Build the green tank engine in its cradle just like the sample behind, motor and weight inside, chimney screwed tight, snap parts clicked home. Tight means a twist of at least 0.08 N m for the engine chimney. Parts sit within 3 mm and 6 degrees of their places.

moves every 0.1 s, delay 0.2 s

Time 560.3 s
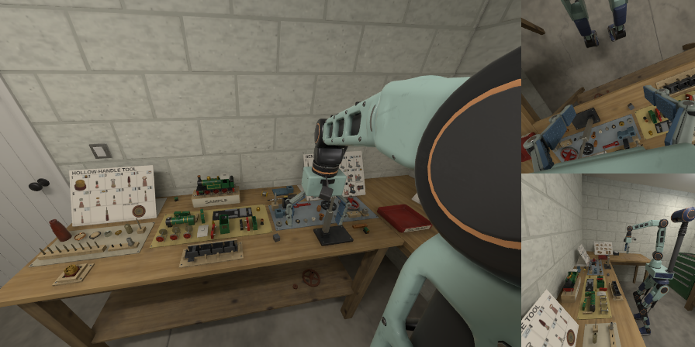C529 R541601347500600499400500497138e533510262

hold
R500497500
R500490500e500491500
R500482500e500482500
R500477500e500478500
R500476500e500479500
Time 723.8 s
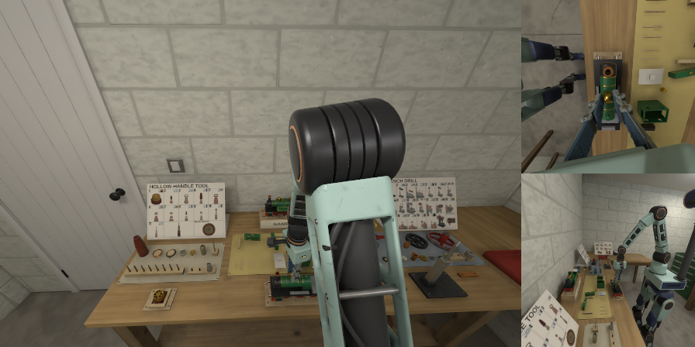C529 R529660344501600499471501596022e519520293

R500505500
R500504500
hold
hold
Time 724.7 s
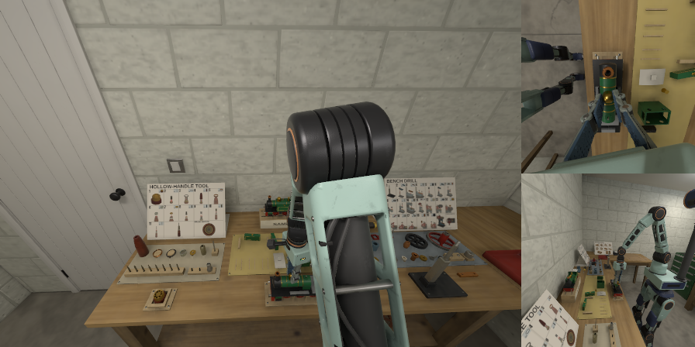C529 R529663345501600500472501596022e519521295

hold
R499505500
R499501500
R499500500
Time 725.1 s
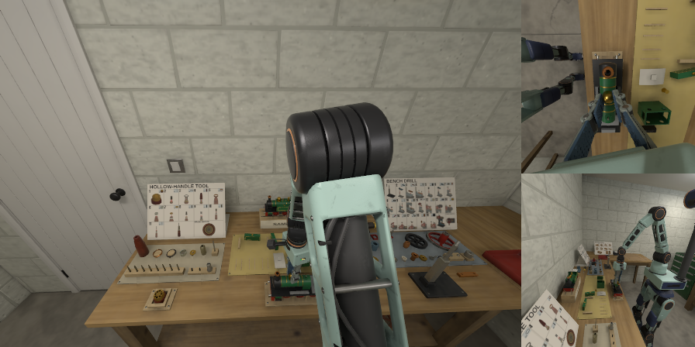C529 R529663345501600499472501596022e519521295

hold
R500500499
hold
R500500500
hold
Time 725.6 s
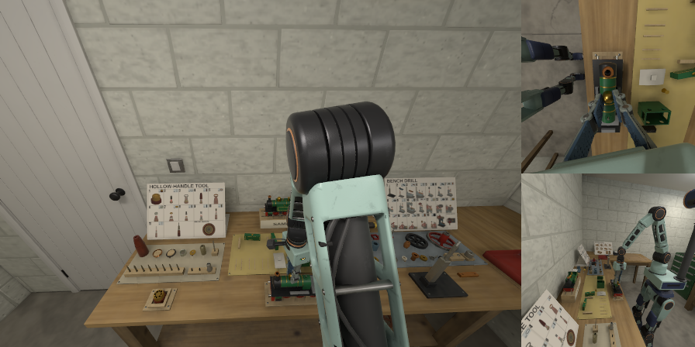C529 R529662344501600499471501596022e519521294

R500500500500500500511
hold
hold
hold
R500498500
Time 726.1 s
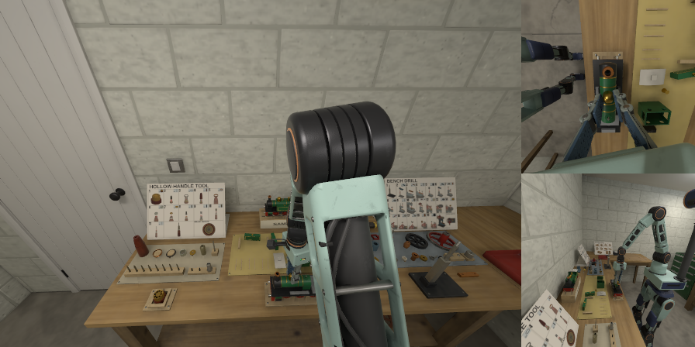C529 R529662344501600499471501596033e519521294

R500486500
R500475501500499500492
R500478504
R501487510500497500500
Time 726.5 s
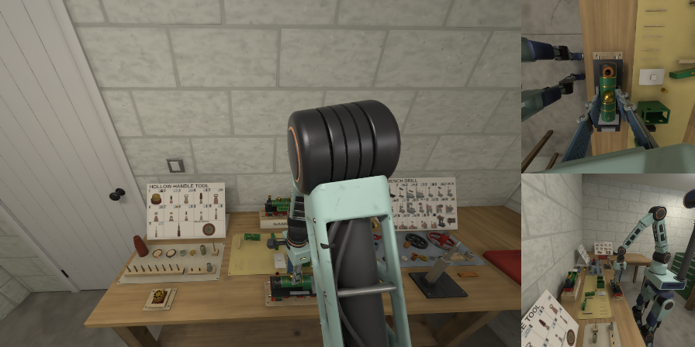C529 R529658344501600500471501596033e520518289

R502493523500492500500
R503495534500486500500
R503505540500483500500
R503516541500483500500
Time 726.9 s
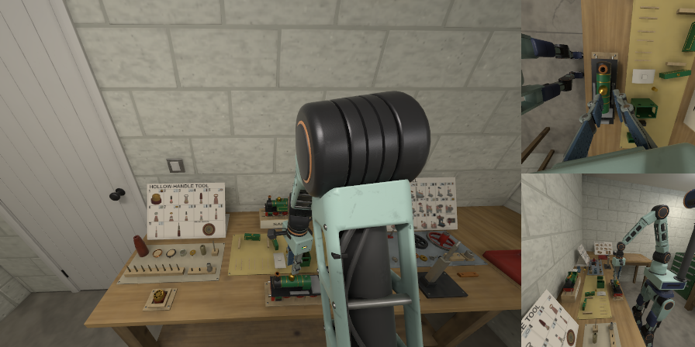C529 R529652351501600500463500593025e521519292

R503525544500482500500
R504528546501481501500e501531543
R504531547501480501500e503534542
R503532546501481500500e507535539
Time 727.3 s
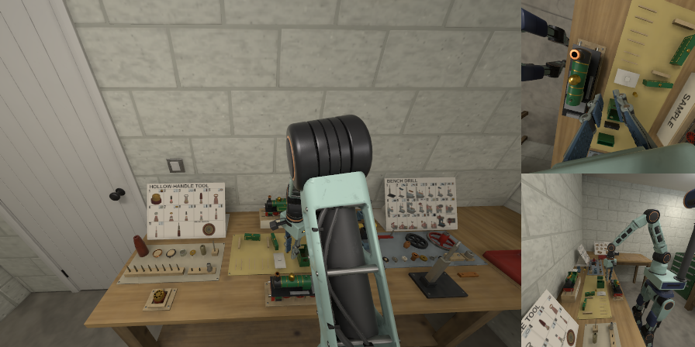C529 R531660370501600499439501579025e520531310

R503529538501485500500e508531531
R502524529502488500500e506526523
R501518518502493500500
R501512509
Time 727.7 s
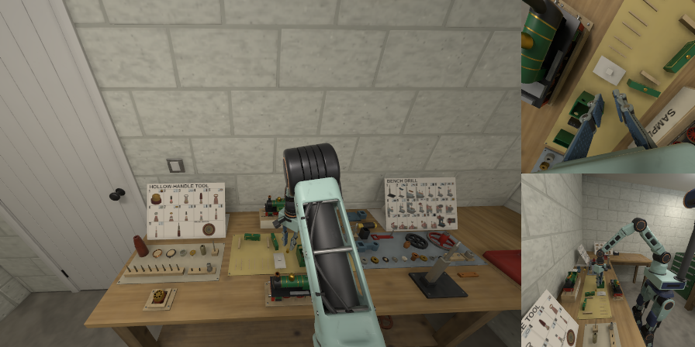C529 R532673388500600499421501561025e523546325

R500508504
R500505501
R500503500
R500502500
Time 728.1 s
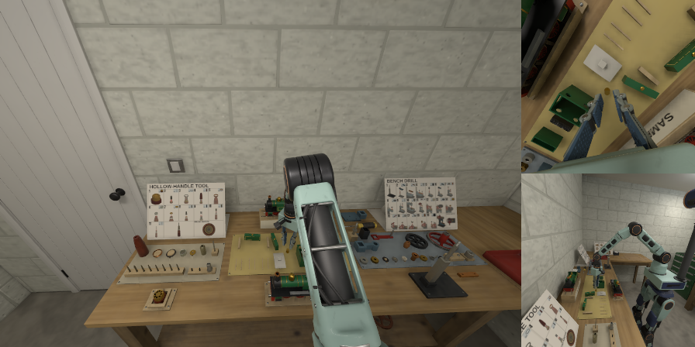C529 R532678392500600500418500558025e523549328

hold
R500501500
hold
hold
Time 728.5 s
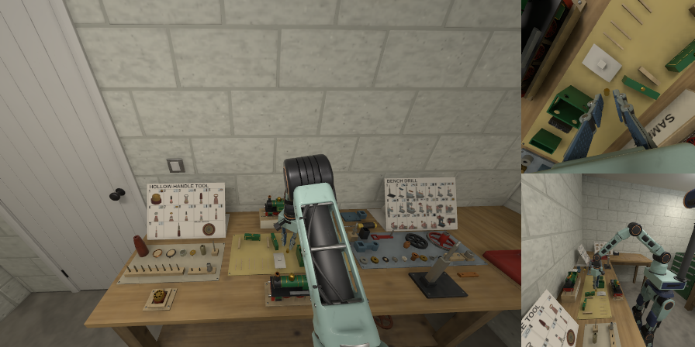C529 R532679392500600500418500558025e523549328

hold
R501502499
R503505498
R502512499
R501517500500499501500
R500518500
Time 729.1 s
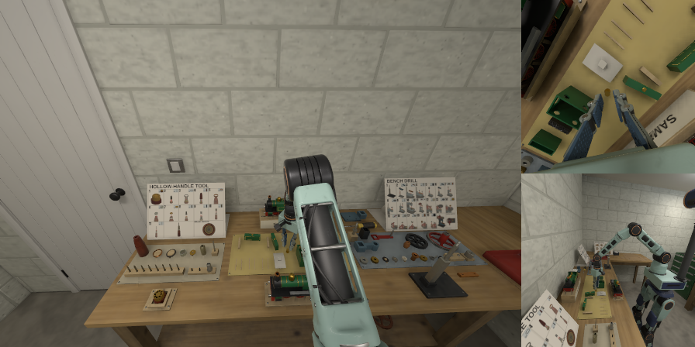C529 R533681391500600500418500558025e524550329

R500513500500500500500
R499507500
R500502500
hold
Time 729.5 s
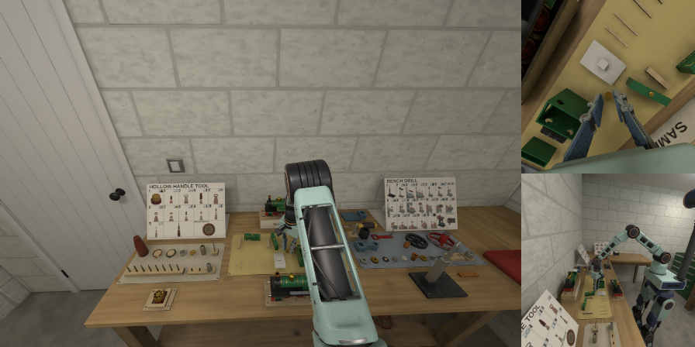C529 R533687391500600500418500557025e524554331

R500499500500500500475
hold
R500500500
hold
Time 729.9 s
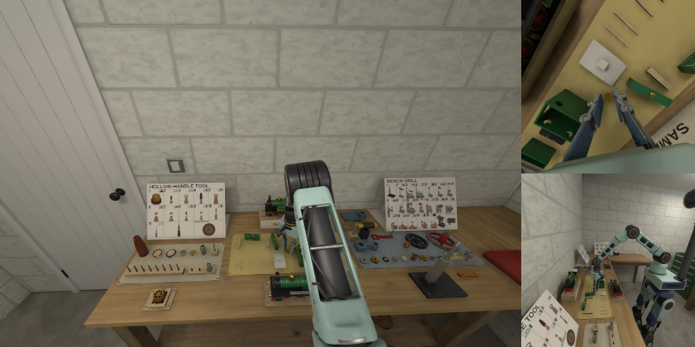C529 R533687391500600500418500557013e525554331

hold
hold
hold
hold
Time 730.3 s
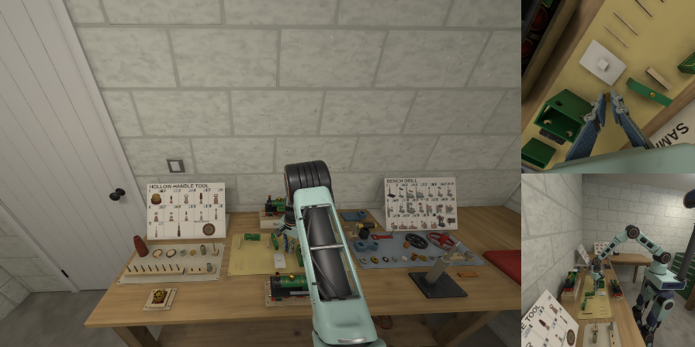C529 R533687391500600500418500557012e525554331

R500497500
R500492499500501500500
R501477494500503500500
R503463486500506500500
R506458472500515500500
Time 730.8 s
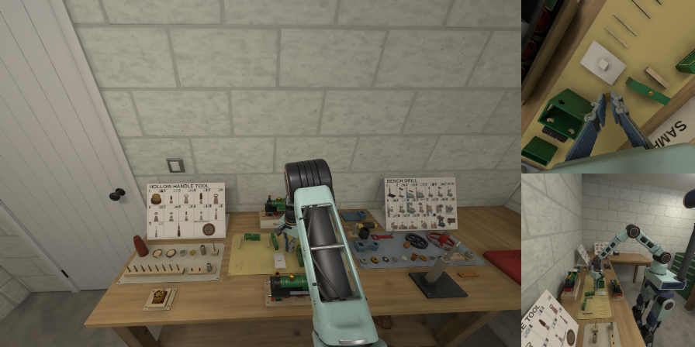C529 R533683390500600500419500559012e524550328

R508464459499523500500
R509469453499527500500
R510472450499530499500
R510475448499531499500
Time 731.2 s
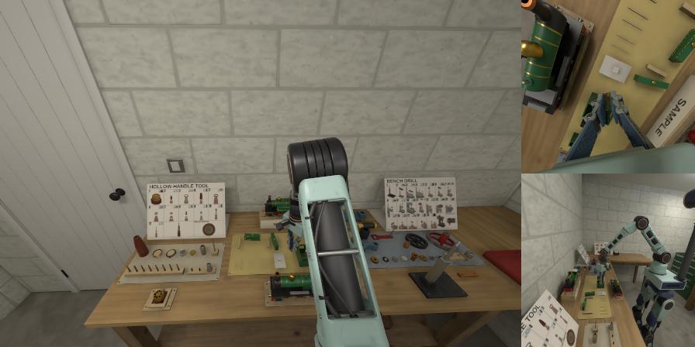C529 R537666374500600501441499581012e523533314

R510478448498531499500
R510484453498529500500
R508491461498524500500
R506498472499516500500
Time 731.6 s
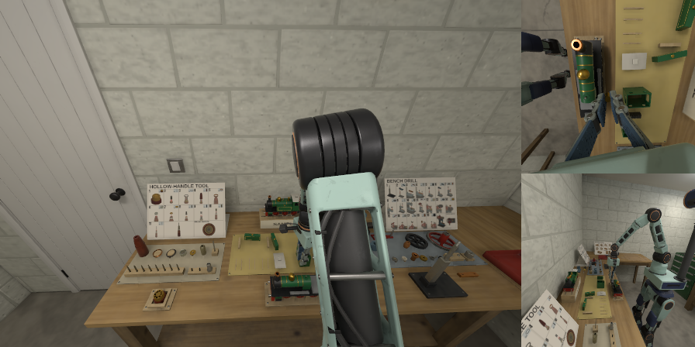C529 R541657353501600501482499598012e522521296

R504503484499507499500
R502506494499502499500
R500506499
R500504500
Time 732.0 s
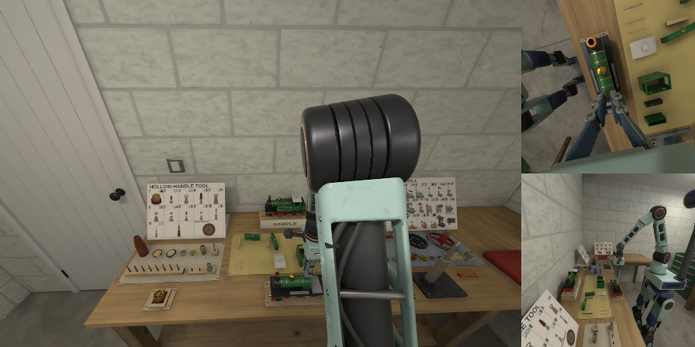C529 R543657344502600500497500600012e522519292

R500502500
R500501500
R500501501
hold
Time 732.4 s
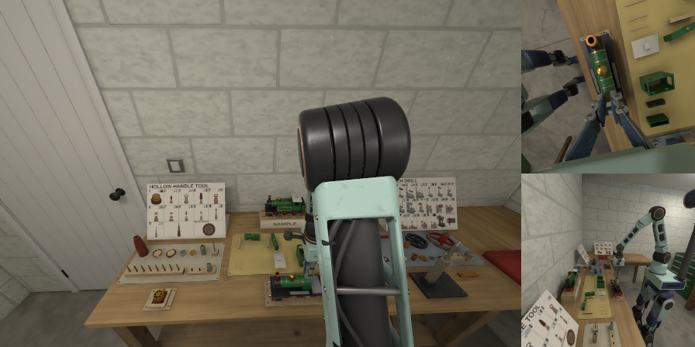C529 R543658344502600499497501600011e522520293

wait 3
R499500500
R498501500
R499503500
R500504500
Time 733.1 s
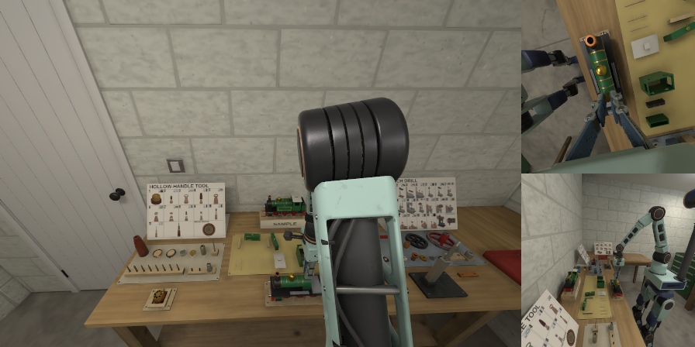C529 R542659345502600499497501600011e521520293

R500505500
R500505499
R500505499
R500504500
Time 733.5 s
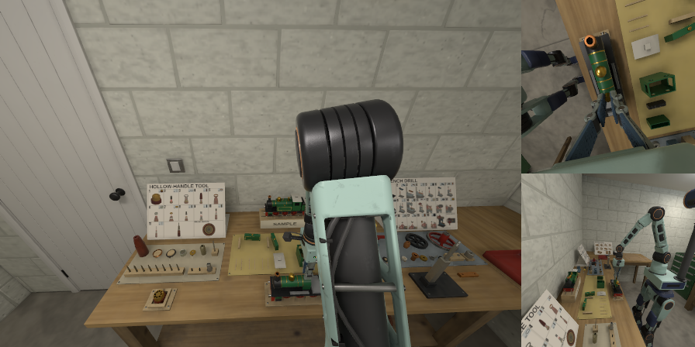C529 R542661345502600499497501600011e521521295

hold
hold
R499505500
R499508500
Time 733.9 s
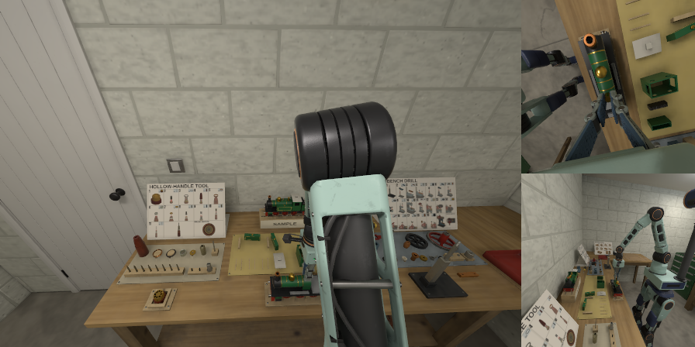C529 R542662344502600499497501600011e521521296

R499510500
R499512500
R498512499500500500500
R498511500
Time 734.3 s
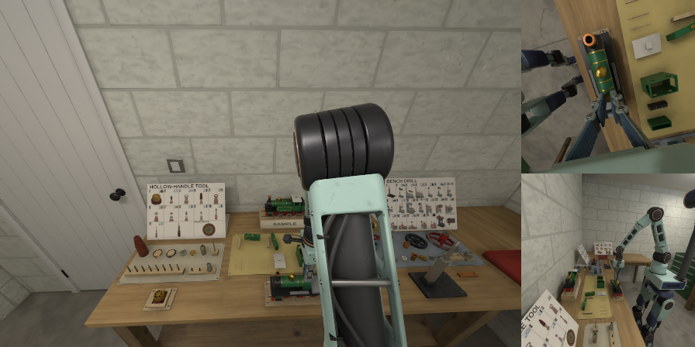C529 R542662345502600500497500600011e521522298

R498506500
R498500499
R499499499
hold
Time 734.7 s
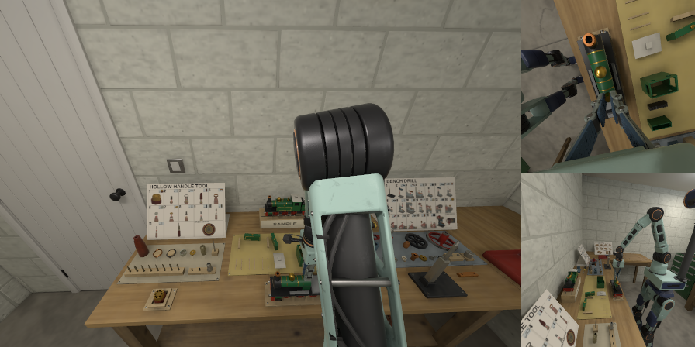C529 R542662345502600500497500600011e521521296

R499499500
hold
hold
R499499500500500500512
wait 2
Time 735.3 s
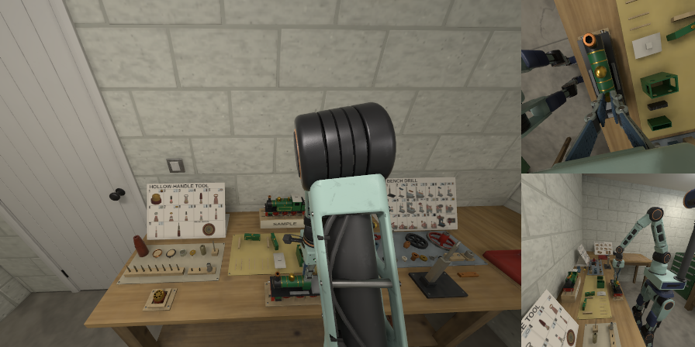C529 R542662344502600500497500600011e521521296

hold
R500495500
R501486500
R498483504500499500540
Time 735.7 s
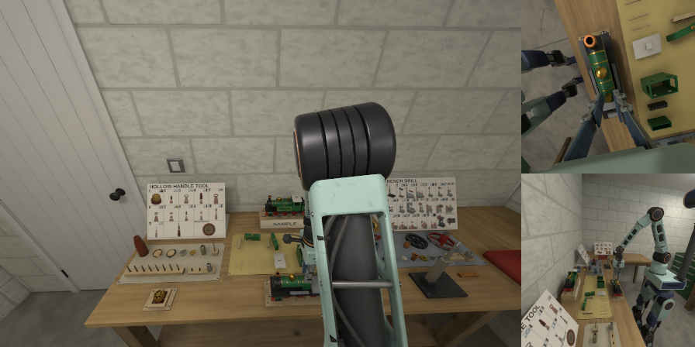C529 R542662344502600500497500600024e521521295

R491486510500496500540
R482488522500488500540
R473489533500479500540
R467493539500474500540
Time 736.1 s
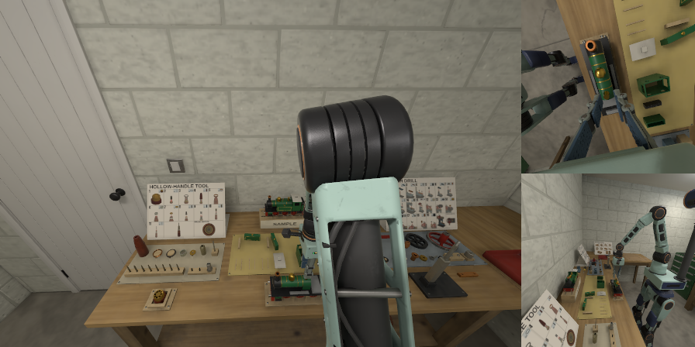C529 R540655348502600500492500600039e520519292

R465498542500472501537
R465505542500472501500
R466512542500472500500
R466516541500472500500
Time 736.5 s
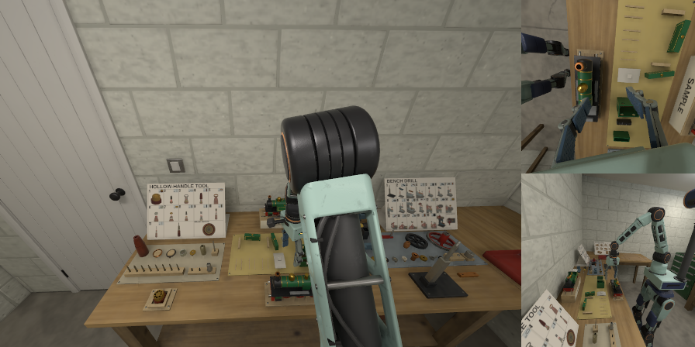C529 R525653365501600500454500589094e516525301

R466518542501472501500
R466519542501472501500
R466520542501472501500
R467521541501473501500
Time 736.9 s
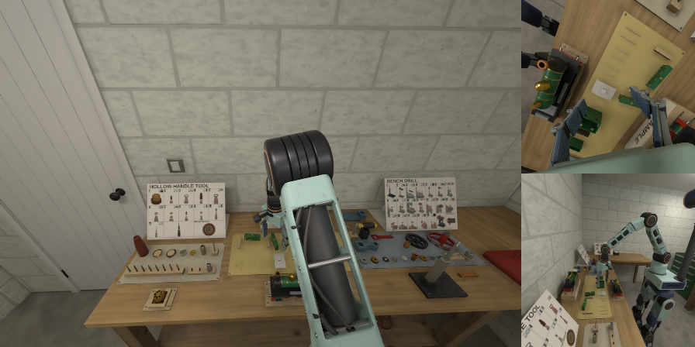C529 R510660383501600500421501561096e512538316

R467522541501473501500
R470521536501476501500
R476519530501480500500
R483515522501487500500
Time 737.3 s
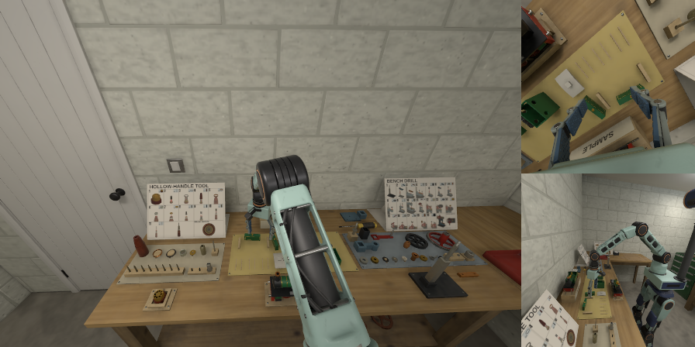C529 R496669401500600499403500524096e509556329

R489512514501494501500
R495509506501498501500
R499506502
R499504501
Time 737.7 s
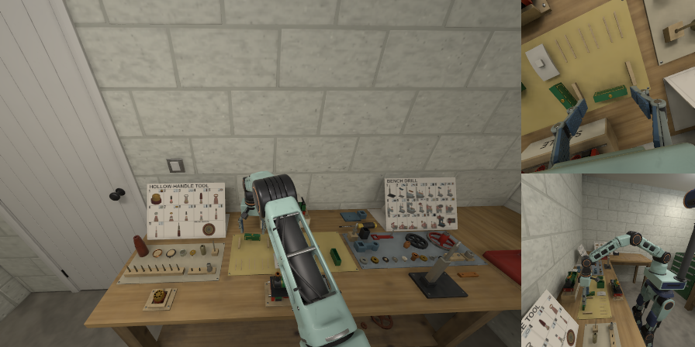C529 R489675409500600499400500508096e507566333

R500503500
hold
hold
R500500500
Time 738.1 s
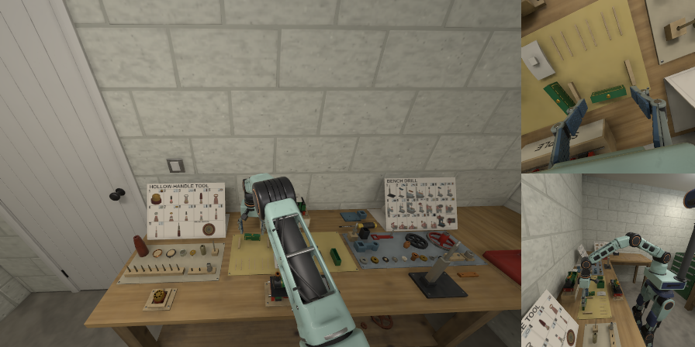C529 R489677409500600500400500507096e507566334

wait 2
R500509501
R500517501
R500519501
R500514500
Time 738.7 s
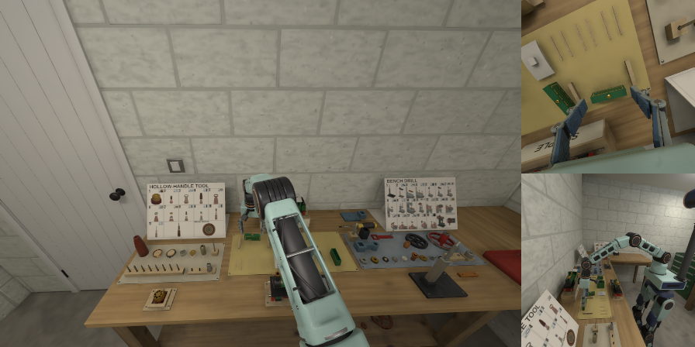C529 R489680410500600500400500508096e507569335

R500507499
R500502500
hold
R500500500500500500476
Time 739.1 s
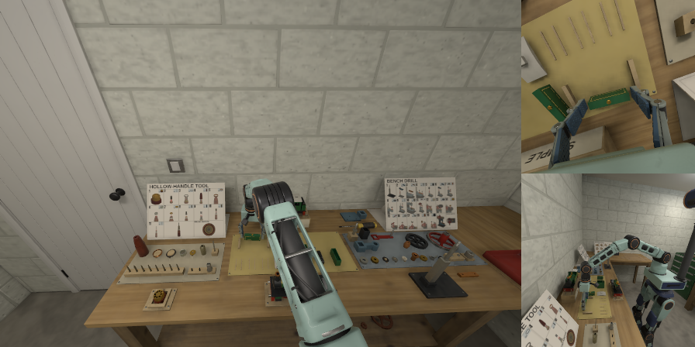C529 R489685410500600500400500508096e507571335

hold
hold
hold
hold
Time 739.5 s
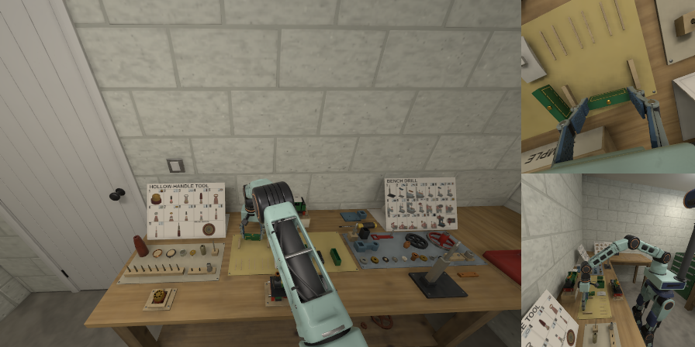C529 R489685410500600500400500508083e507571335

hold
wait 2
R500498500
R502492497
R513477480
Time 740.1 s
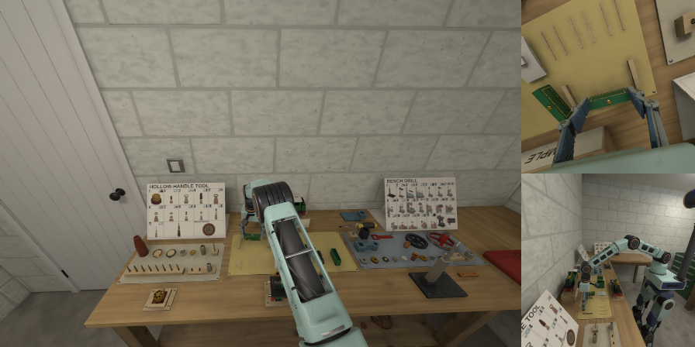C529 R489684410500600500400500508082e507571335

R525464461500499500500
R530461452500498500500
R530467452499498499500
R530471453498498499500
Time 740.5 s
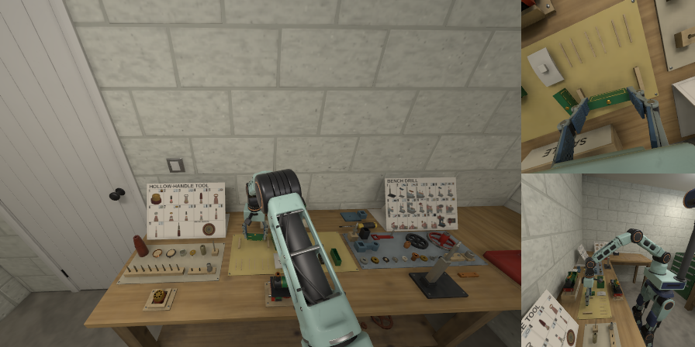C529 R496673399499600502400499507082e511549326

R530471453498498499500
R530471453499498499500
R531472453499498499500
R530474453498498499500
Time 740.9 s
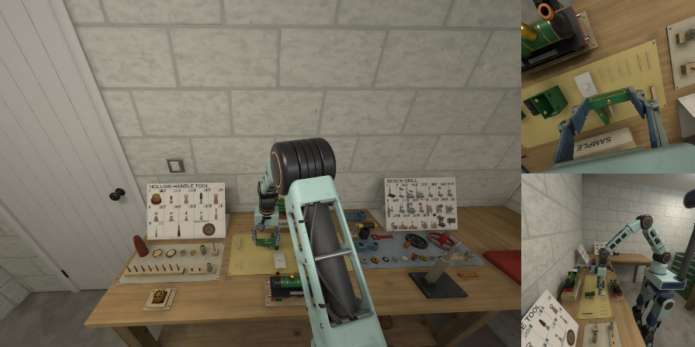C529 R509660378500600502400500503082e519530309

R529476454498498500500
R527482458498498500500
R526490462498498499500
R527500461
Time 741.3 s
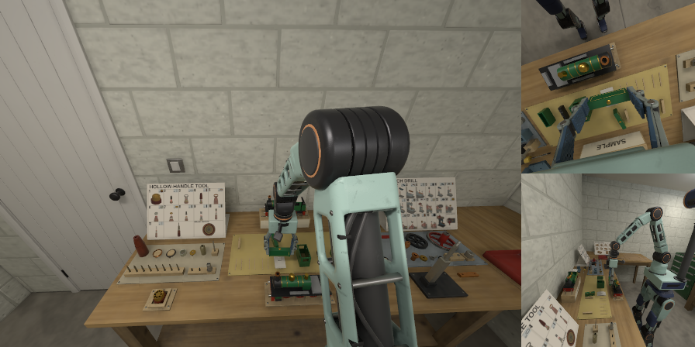C529 R522649357500600502400500500082e527518290

R527508459499499499500
R522515466
R514521478499499500500
R508531490
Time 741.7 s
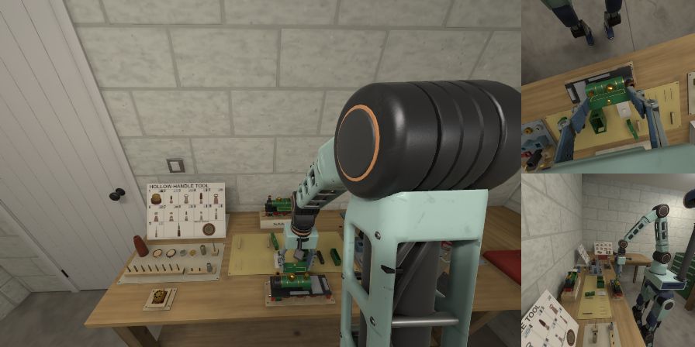C529 R533650340500600501400500498082e531514281

R504537496
R501530498
R500518499
R500510500
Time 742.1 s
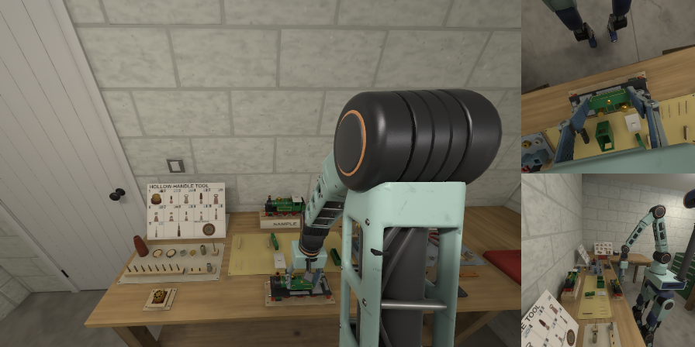C529 R536664335500600499400500497082e531519292

R500506500
R500503500
R500502500
hold
